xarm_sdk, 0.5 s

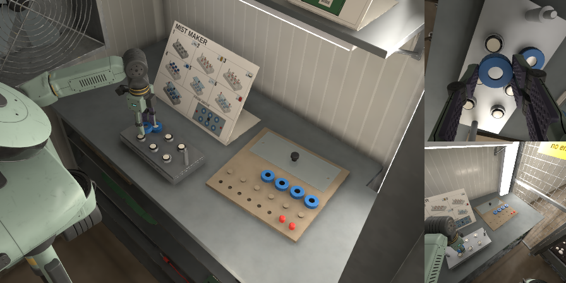R 593 170 112, 0 0 -100, 92 40 0, 42. Camera 33 -721 1074, 49 50 -71, 71 -70 0
arm.set_servo_cartesian([593.2, 169.9, 112.4, 179.8, 0.1, 113.3])
arm.set_gripper_position(299)

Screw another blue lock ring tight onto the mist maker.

arm.set_servo_cartesian([581.5, 191.1, 78.8, 180.1, -0.2, 116.7])
arm.set_gripper_position(260)
